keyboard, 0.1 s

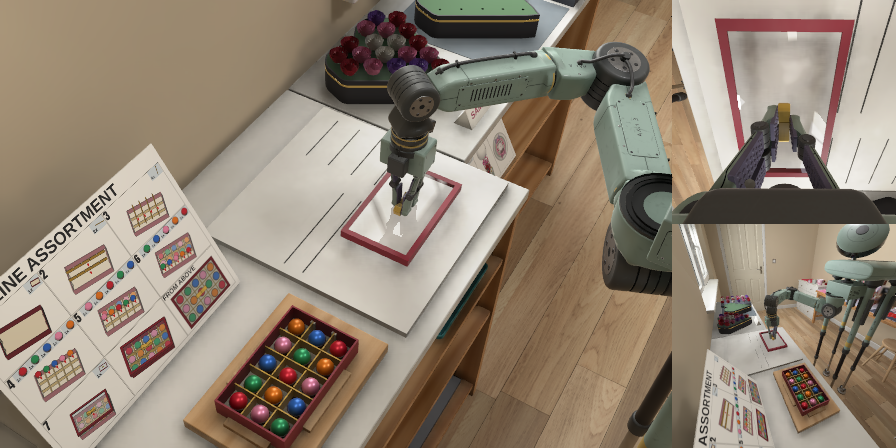R 125 1109 1047, 0 100 -1, -86 0 51, 13. Base. Camera 1183, 0 75 66, 100 0 0

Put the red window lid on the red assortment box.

> a2 r12 s4 x10
